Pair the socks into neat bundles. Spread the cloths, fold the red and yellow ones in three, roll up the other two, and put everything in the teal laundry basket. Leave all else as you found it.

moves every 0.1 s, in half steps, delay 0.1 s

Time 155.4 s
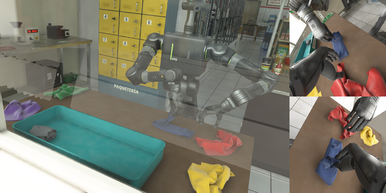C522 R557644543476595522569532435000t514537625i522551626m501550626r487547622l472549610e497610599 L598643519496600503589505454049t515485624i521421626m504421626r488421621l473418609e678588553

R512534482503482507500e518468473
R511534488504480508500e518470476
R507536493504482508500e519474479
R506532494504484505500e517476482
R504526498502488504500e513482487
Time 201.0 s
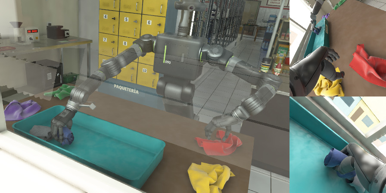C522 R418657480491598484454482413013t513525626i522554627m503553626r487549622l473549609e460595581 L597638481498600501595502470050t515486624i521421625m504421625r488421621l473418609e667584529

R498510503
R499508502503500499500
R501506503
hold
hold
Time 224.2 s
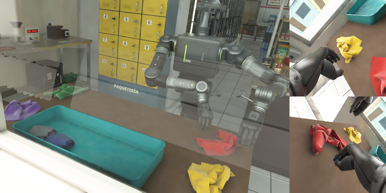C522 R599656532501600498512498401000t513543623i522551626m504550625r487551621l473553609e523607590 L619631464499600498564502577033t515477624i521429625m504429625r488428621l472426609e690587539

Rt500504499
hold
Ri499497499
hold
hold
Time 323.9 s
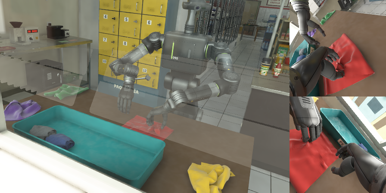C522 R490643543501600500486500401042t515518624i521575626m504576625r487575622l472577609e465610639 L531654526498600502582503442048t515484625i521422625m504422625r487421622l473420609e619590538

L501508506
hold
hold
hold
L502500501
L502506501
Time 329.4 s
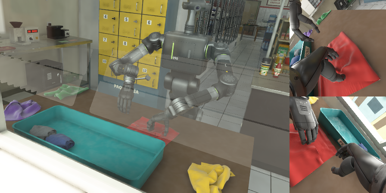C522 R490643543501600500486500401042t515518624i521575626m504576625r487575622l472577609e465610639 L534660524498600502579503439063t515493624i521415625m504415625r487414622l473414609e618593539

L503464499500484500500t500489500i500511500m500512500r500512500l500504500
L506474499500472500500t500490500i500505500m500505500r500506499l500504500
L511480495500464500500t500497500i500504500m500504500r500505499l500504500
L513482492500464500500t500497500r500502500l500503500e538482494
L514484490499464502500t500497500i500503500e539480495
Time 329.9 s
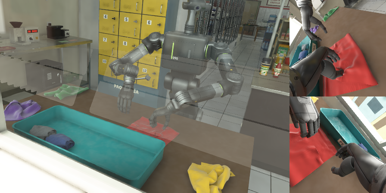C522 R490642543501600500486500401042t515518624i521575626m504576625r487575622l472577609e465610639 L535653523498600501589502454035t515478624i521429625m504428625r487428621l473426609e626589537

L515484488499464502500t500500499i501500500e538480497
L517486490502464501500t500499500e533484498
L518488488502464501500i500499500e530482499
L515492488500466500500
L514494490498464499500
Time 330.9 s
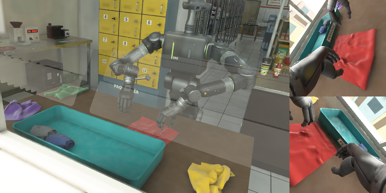C522 R490642543501600500486500401042t515518624i521575626m504576625r487575622l472577609e465610639 L542649517497600499599503516031t515476624i521430625m504430625r487429622l472427609e640580536

L505498496500464500500
L505498496500464500500e502504501
L504498498500464500500
L504498498500468500500
L503498499500474500500
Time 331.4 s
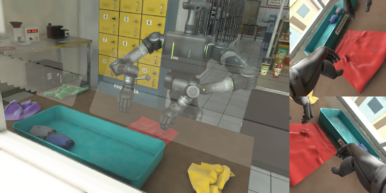C522 R490642543501600500486500401042t515518624i521575626m504576625r487575622l472577609e465610639 L543649515498600498588503547031t515476624i521430625m504430625r487429622l472427609e642581537

L503498499500480500500
L502498501500486500500
hold
hold
R507504500500496500500 L497500501499500502500
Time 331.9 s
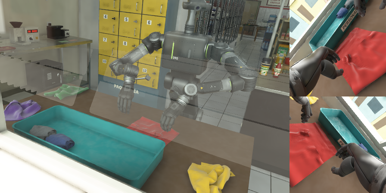C522 R490642543501600500486500401042t515518624i521575626m504576625r487575622l472577609e465610639 L544649515498600498580503561031t515476624i521430625m504430625r487429622l472427609e641584537

R516510498500490500500 L494504498498500503500
R525520495497484501500 L491508496495500504500
R531524494497482501500 L489510495494500506500
R535528495497480501500 L488510497496500507500
R535528495497478501500 L489510495494500508500
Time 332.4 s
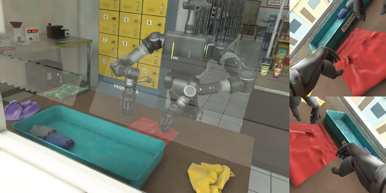C522 R495646542500600500496500400042t515518624i521575626m504576625r487575622l472577609e466611638 L542651514495600496579507560031t515476624i521430625m504430625r487429622l472427609e640586538

R535528495498478499500 L487512494494500508500
R533526494498480499500 L488514497494500506500
R531524494497482501500 L488510497494500506500
R527522496497484501500 L491508496496500507500
R519514496500488500500 L493506496497500505500
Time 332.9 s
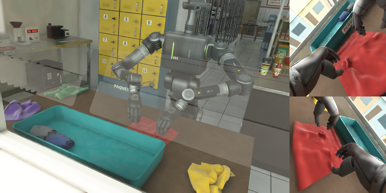C522 R503654539501600498515498401042t515518624i521575626m504576625r487575622l472577609e470614637 L538654512489599491579514560031t515476624i521430625m504430625r487429622l472427609e639590539

R514510497500492500500 L494502498
R508502498 L497500501499500502500
R503500502
R501498503
hold
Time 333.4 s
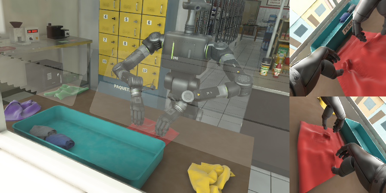C522 R507657539501600498521498402042t515518624i521575626m504576625r487575622l472577609e471614635 L537656511486598490578517560031t515476624i521430625m504430625r487429622l472427609e639592539

hold
R499502502 L501502503
R499506502 L501508503
R501510503500498500500 L501510503
R501510503 L500510500
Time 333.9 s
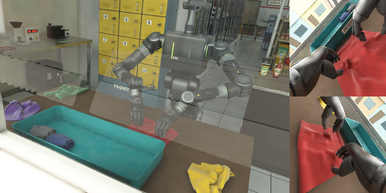C522 R506658539501600498521498402042t515518624i521575626m504576625r487575622l472577609e471615636 L537657511486598489578517560031t515476624i521430625m504430625r487429622l472427609e639592540

R501510503 L499510502
R502510501 L501510503
R502510501 L501508503
R499510502 L501508503
R499510502 L501510503
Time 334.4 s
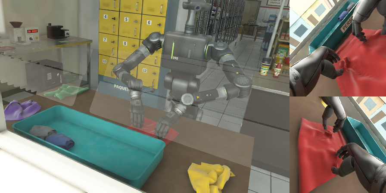C522 R507661539501600498522498402042t515518624i521575626m504576625r487575622l472577609e472616636 L537660511486598489578517560031t515476624i521430625m504430625r487429622l472427609e638594540

R499508502 L502510501
R502508501 L500510500e496500499
R502508501 L499510502
R499496502 L502498501
R499496502t500501500
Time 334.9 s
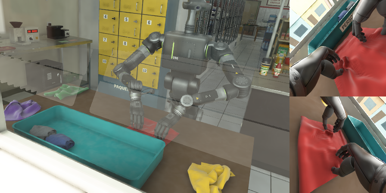C522 R507663539501600498522497402042t515518624i521575626m504576625r487575622l472577609e472616636 L537662512486598489578517560031t514476624i521430625m504430625r487429622l472427609e637595540

L500498500
hold
Lt500501500
hold
hold
R502502501
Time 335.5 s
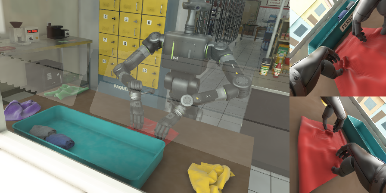C522 R506663539501600498522498402042t515519624i521575626m504576625r487575622l472577609e472616636 L537662511486599490578517560031t515476624i521430625m504430625r487429622l472427609e637595540

R502504501
R501506503
R501508503
hold
hold
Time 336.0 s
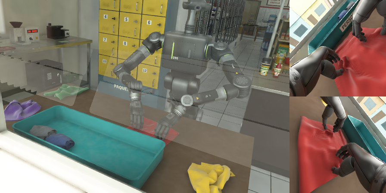C522 R507663539501600498522498402042t514518624i521575626m504576625r487575622l472577609e472617636 L537662511486598489578517560031t515476624i521430625m504430625r487429622l472427609e638595540

hold
hold
Rt501501501
hold
L500500500t501501501
Rt502501500
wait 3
Lt500501500
L504502501
L510502500t500501499
L513500499
R501508503 L514500497
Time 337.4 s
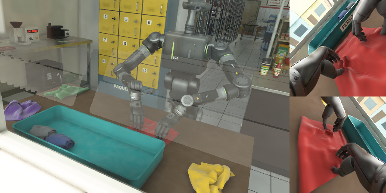C522 R506663539500600498522498402042t515518625i521575626m504576625r487575622l472577609e472616636 L537662511486598489578517560030t516475624i521430625m504430625r487429622l472427609e638595540

Rt502501500 L513500499t500502500
L513502499
L513502499t499502501
L514500497t498503501
L514502497
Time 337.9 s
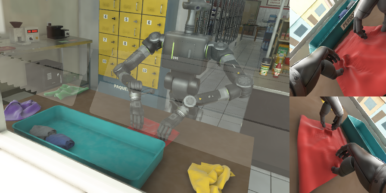C522 R506663539500600498522498402042t515519624i521575626m504576625r487575622l472577609e472616636 L541662511486598489578517560030t517475624i521430625m504430625r487429622l472427609e641594541

Rt501500500 L514502497
L513502499
L514502497t497504501
L514502497
L513502499
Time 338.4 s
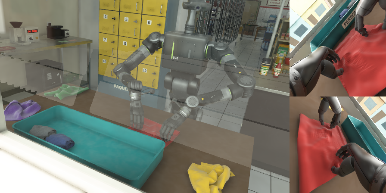C522 R506663539501600498522498402042t516519624i521575626m504576625r487575622l472577609e472616636 L544662510486598489578517560030t516475624i521430625m504430625r487429622l472427609e644594541

L508504498t497505500
hold
Rt500499500
hold
L503504502
R500506507 L506504506t497505501
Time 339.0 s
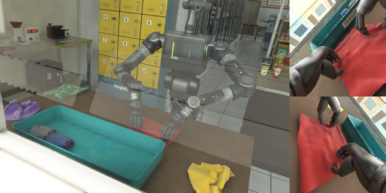C522 R507663539501600498522498402041t516519624i521575626m504576625r487575622l472577609e472617636 L545662509486598490578517560031t516476624i521430625m504430625r487429622l472427609e645593541

R501506513500498500500 L507504514498498499500
R502504518500496500500t499498501 L509504523498496499500
R503504524500494500500 L509506530500494500500
R503504528500494500500t499496501 L509506533500494500500
R503506528500494500500t499495501 L510506536500494500500
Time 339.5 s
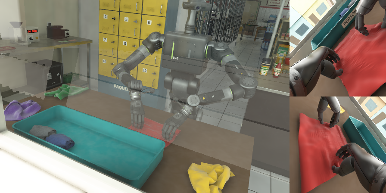C522 R507663542501600498525498403039t515522624i521575626m504576625r487575622l472577609e471617638 L546662514486598489576518562030t513475624i521430625m504430625r487429622l472427609e647595543

R503506528500494500500t499494501 L510506536500494500500t500506501
R501506527500494500500 L510508536500494500500t501506501
R501506527500494500500t499493501 L511508534501494498500
R501506527500494500500 L509508533501494498500t502507501
R502506526502494501500 L509508530500494500500
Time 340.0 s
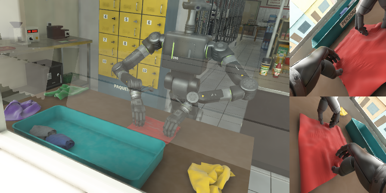C522 R508663547501600497530497405041t515520625i521575626m504576625r487575622l472577609e469616643 L548662522487598488573517566030t514475624i521430625m504430625r487429622l472427609e649599545

R502506523t499494500 L508508527500494500500
R500506517500496500500 L509508523t501508501
R500506514 L506508516
Rt500495500 L503508509500498500500
Lt501509501
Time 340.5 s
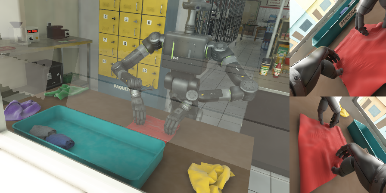C522 R509663551501600497533497406042t515518624i521575626m504576625r487575622l472577609e467616646 L550662527487598488571518568030t515475624i521430625m504430625r487429622l472427609e651601546

L502508504
L502508504
hold
R498502503t500499500i500499500m500499500r500499500l500499500 L502506504t500511500i500497500m500497500r500497500l500497500
R498494503t500505500i500497500m500498500r500494500l500494500 L502496504t500513500i500496500m500496500r500496500l500496500
R498482503t501511498i499494499m500497499 L502484501t499513500
R499468502500506500500t501515498i499492499m500496499r500495500l500495500 L500472500501500498500
